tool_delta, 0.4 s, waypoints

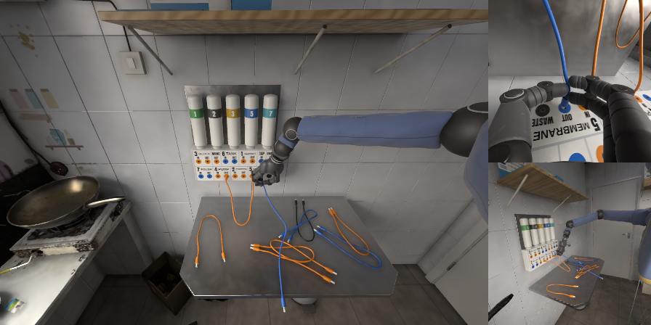R 87 566 735, -28 92 28, -96 -26 -13, 0, tips 0 -13 159, 15 7 161, -15 8 159. Base. Head 7 31. Camera 773, 0 52 86, 100 0 0

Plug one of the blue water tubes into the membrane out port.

R500502497500500500500t500504498i500497498m500499500 E500500
